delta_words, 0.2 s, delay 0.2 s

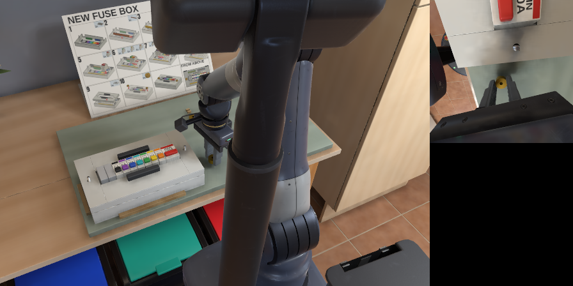R 17 760 730, 0 100 0, -60 0 80, 24. Camera 806, 2 70 72, 100 -3 0

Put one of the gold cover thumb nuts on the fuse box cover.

R left 52 up 76 near 6 ccw 12 close 23
